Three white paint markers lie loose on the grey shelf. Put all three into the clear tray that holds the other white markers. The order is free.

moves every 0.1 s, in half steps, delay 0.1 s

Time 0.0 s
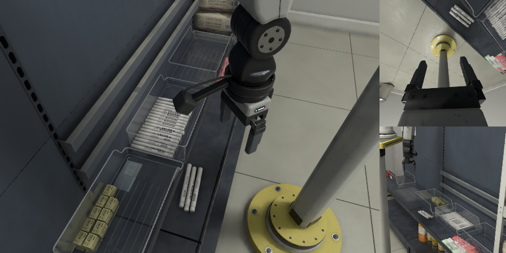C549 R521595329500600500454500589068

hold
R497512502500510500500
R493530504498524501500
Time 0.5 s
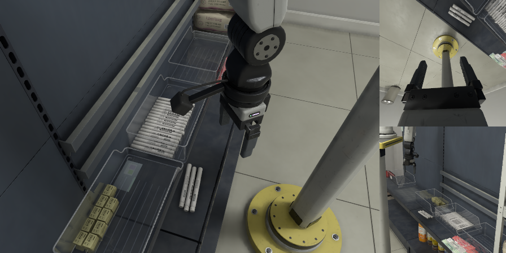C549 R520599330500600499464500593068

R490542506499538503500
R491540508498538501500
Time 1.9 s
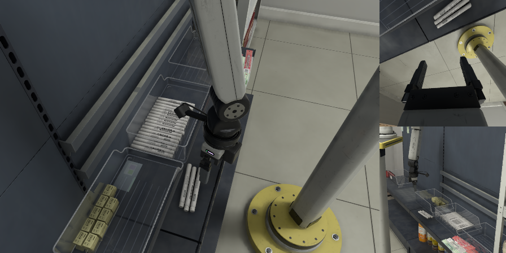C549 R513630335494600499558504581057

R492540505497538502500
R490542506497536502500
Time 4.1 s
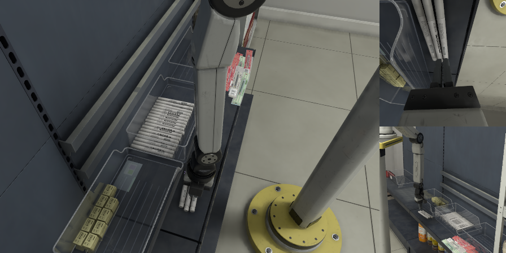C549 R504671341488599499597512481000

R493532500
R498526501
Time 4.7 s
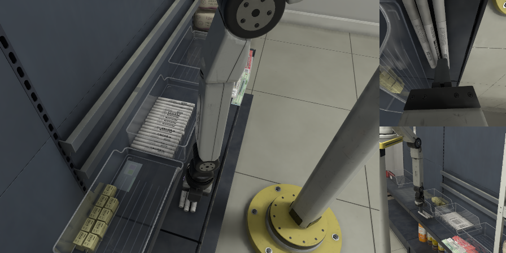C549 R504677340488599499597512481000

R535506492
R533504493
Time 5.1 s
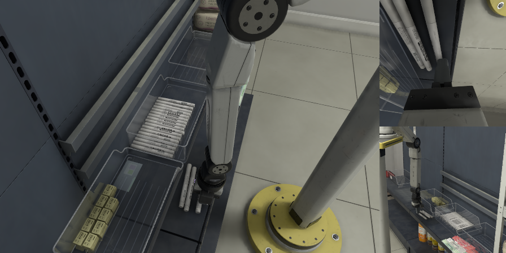C549 R510677339488599499597512481000

R488482500
R485490502
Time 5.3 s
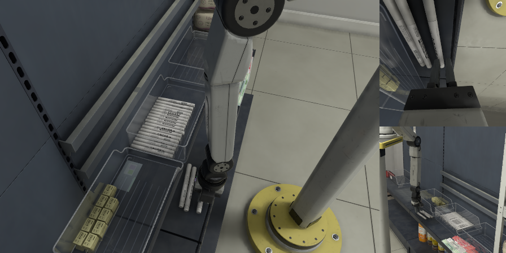C549 R510675339488599498597511481021

R488496503
hold
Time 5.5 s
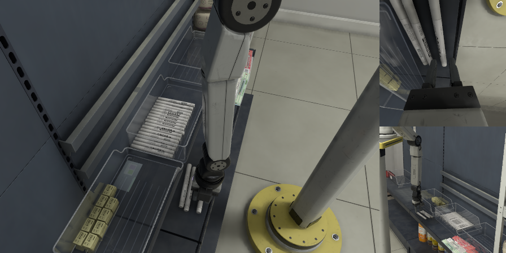C549 R509674339488599498597511481024

hold
hold
R502512499
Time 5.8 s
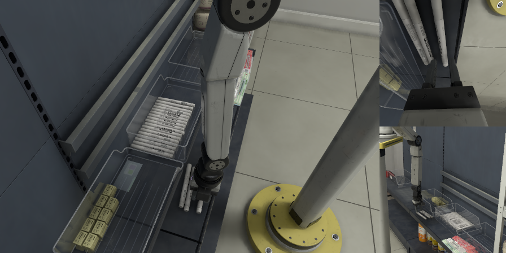C549 R509674339488599498597511481024

R502524499
R500524500
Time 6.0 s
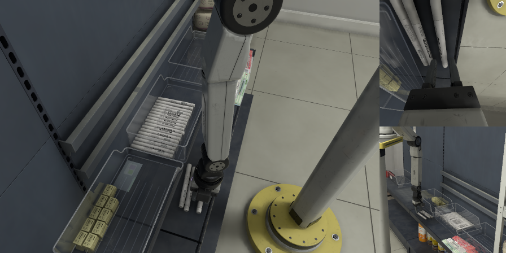C549 R509676339488599498597511481024

R500518500
R500512500
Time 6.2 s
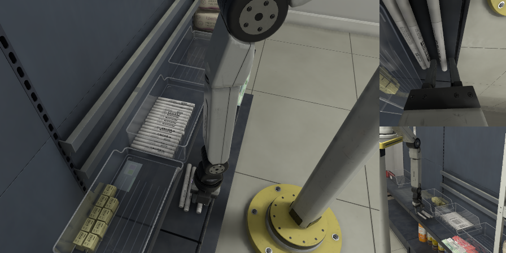C549 R509678339488599498597511481024

hold
R500502500
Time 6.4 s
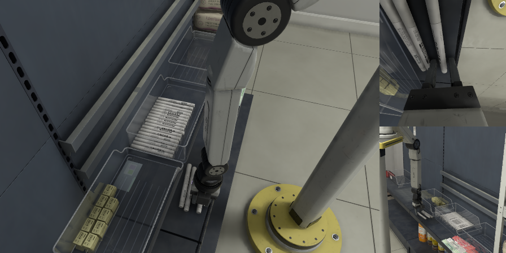C549 R509680339488599498597511481024

R500500500500500500476
hold
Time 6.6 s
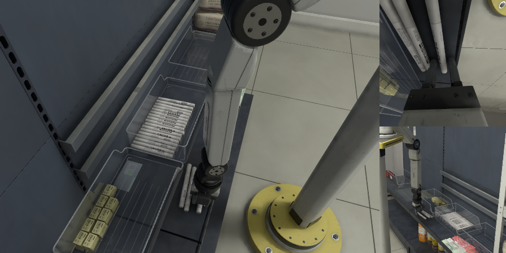C549 R509680339488599498597511481022

hold
hold
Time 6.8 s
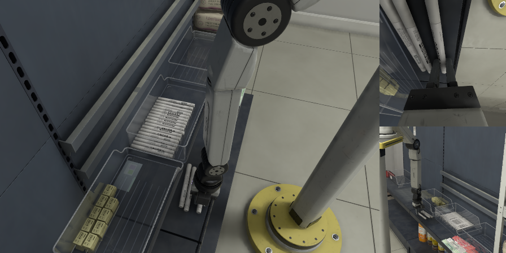C549 R509680339488599498597511481012

R500498500
R500478500
R500456500501498502500
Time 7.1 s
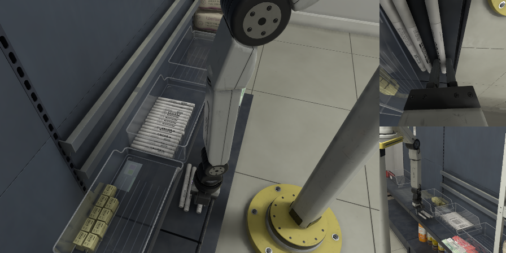C549 R509679339488599498597511481012

R499440503501486502500
R503434508503474498500
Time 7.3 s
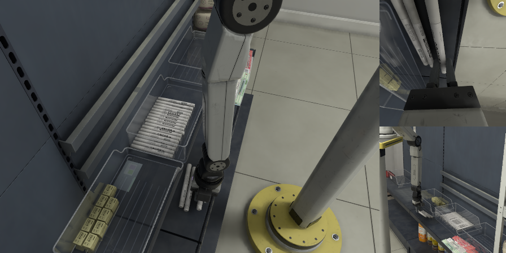C549 R509673339488599499598512482012

R502434515505468497500
R503436524506468499500
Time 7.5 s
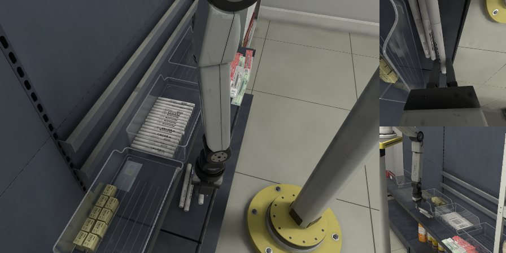C549 R509666340489599499599511494012

R505444530504470500500
R506454529504474500500
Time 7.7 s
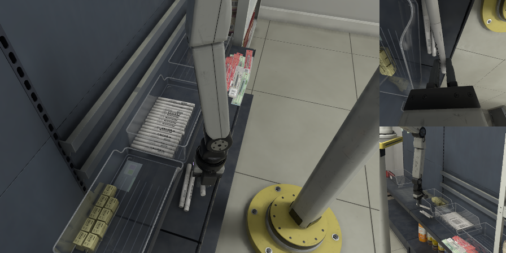C549 R510659343489599499599511506012

R506474520502484499500
hold
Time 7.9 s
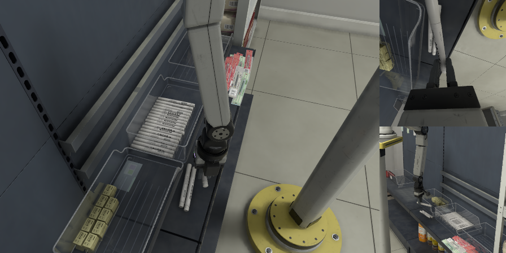C549 R510655346489599499598511514012

hold
hold
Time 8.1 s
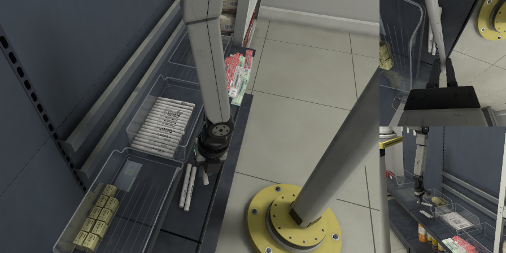C549 R510654347489599499598511515012

hold
R489500521504488500500
R477500543507474500500
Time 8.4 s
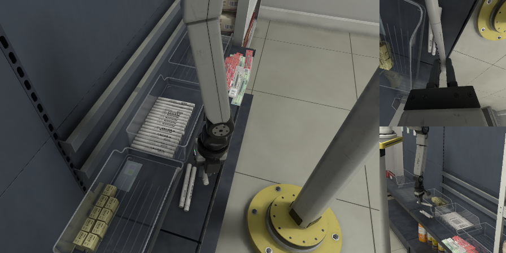C549 R510654347489599499598511515012

R472500553504468500500
R473500555506466499500
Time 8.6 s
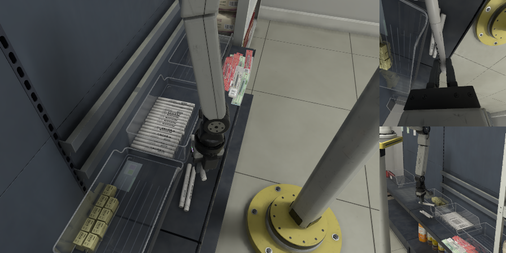C549 R508654351489599501596510525012

R472498557507466500500
R474498556506466499500
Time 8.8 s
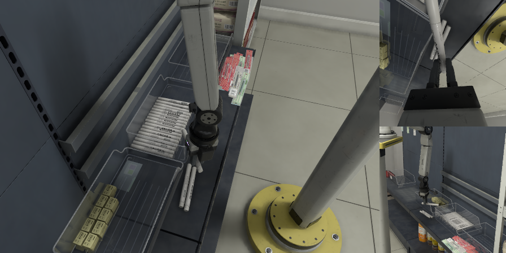C549 R506654355490599501594510534012

R473500555506464499500
R473500555506464499500
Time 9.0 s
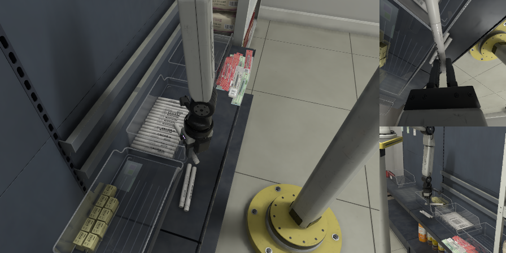C549 R502654363490599502587508548012

R474500556506464499500
R474500556504466500500
